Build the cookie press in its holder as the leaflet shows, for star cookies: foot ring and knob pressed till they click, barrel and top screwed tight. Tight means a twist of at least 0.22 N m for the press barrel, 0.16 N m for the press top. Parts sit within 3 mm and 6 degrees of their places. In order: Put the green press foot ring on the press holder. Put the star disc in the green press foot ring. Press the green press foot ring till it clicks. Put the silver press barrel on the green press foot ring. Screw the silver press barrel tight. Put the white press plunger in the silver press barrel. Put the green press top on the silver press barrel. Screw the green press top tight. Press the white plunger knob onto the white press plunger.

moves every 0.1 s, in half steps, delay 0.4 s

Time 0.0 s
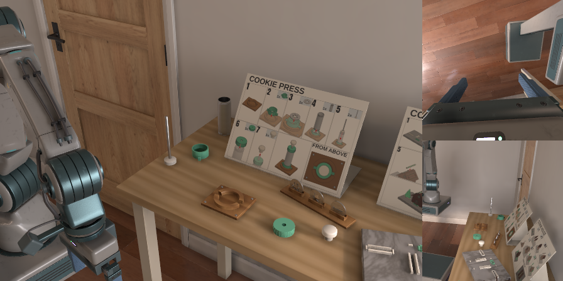C531 R450655384501600499429501570110e401563450

hold
B505500501
B517500503
B533500507
B545500510
B552501511
B553501511
B548500509
B537500506
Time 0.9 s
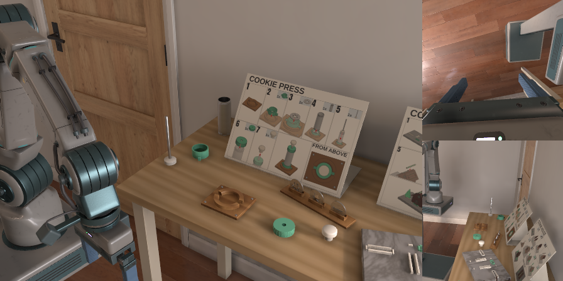C531 R457655392501600500428501569110e406563456

B521500505
hold
hold
hold
hold
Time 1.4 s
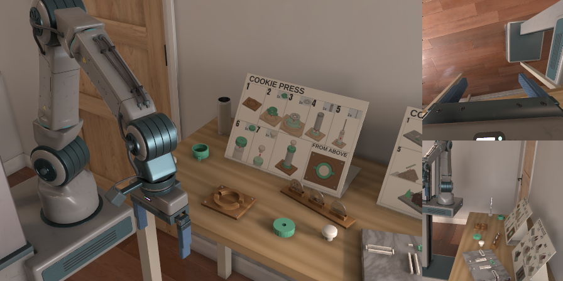C531 R477655413501600499425501567110e424563476

hold
hold
R505504518500500500474
R511508541500498500500
R517514565
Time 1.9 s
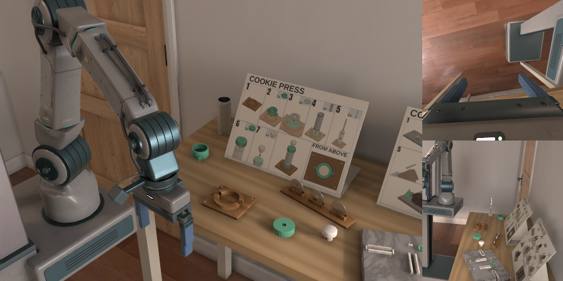C531 R477655413501600499425501566110e425563477

R522518583500498500500
R527522595500496500500
R530522600500494500500
R530522602
R530522602500496500500
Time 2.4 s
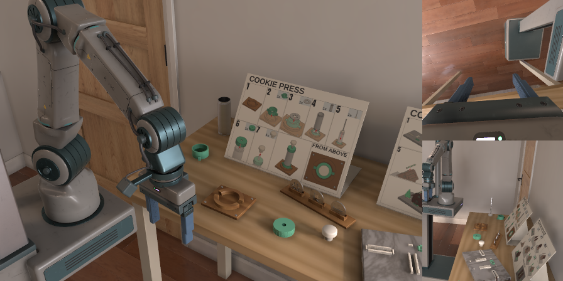C531 R479658424501600499425501566084e422562479

R528522601500494500500
R528522601500494500500
R523522602502494501500
R521522603502494501500
R518524605500494500500
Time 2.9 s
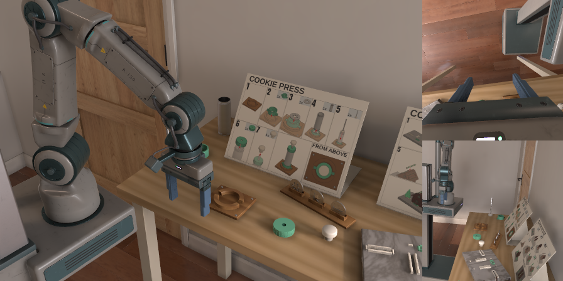C531 R486663448501600499422501563084e418561485

R516522604500494500500
R512522605502494501500
R510522605502494499500
R508522606501494498500
R503522607500494500500
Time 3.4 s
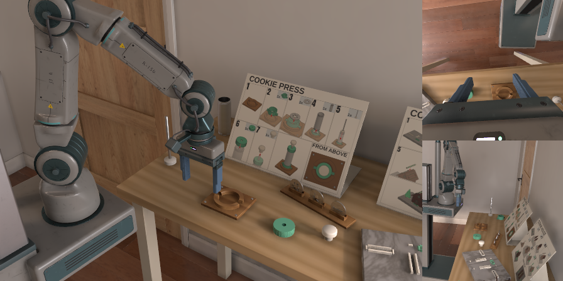C531 R493670480500600499418501558084e420561489

R501522606500494500500
R499520606502494501500
R497520605502492501500
R496520605500494500500
R491520606500494500500
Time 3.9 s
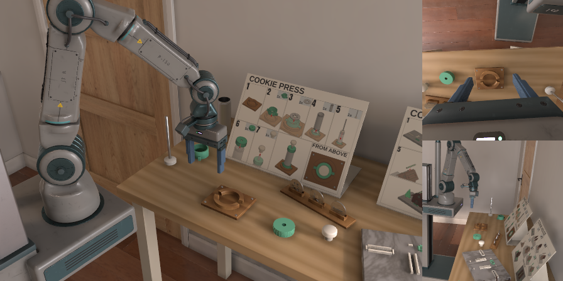C531 R495676509500600499415501553084e426563495

R491520607502494501500
R489522605502494501500
R489522605501494498500
R489524605501494498500
R487526604
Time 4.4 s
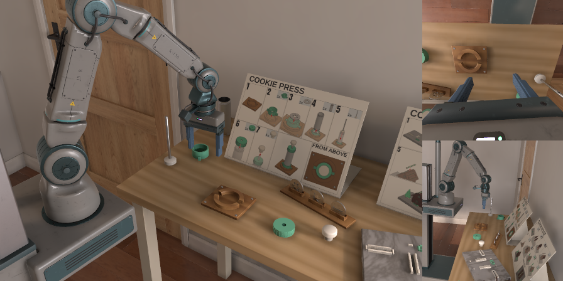C531 R493682538500600499412500548084e433566504

R488530603502496501500
R488532601502496501500
R492536589500496500500
R492540573
R494536542
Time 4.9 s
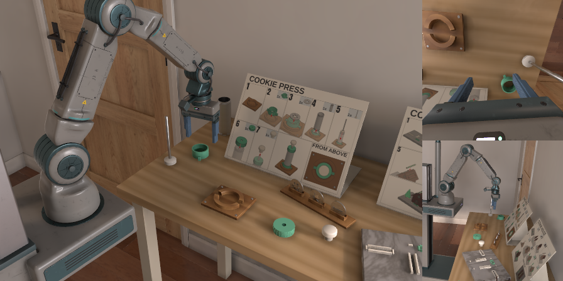C531 R489688567500600499410500544084e440572518

R498528516502498501500
R501514502
hold
hold
hold
